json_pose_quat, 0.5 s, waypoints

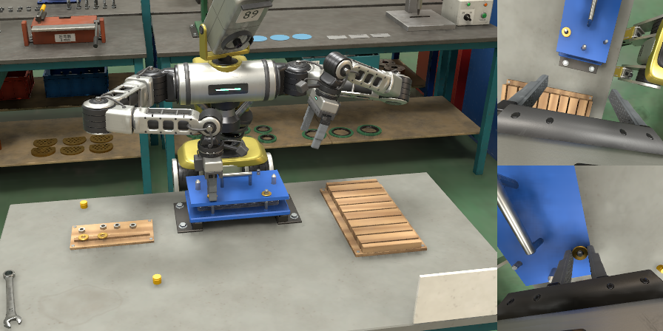R 378 -82 108, 0 0 -100, 100 1 0, 27. L 312 203 233, 1 -31 -95, -100 -1 0, 110. Base. Camera 1961 -243 1002, -88 14 -45, 16 99 1
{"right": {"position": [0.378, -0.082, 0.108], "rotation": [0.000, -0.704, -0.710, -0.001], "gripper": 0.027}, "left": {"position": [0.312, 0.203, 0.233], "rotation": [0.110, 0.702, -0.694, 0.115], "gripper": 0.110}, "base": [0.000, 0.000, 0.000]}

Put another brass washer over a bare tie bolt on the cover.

{"right": {"position": [0.378, -0.082, 0.107], "gripper": 0.040}}
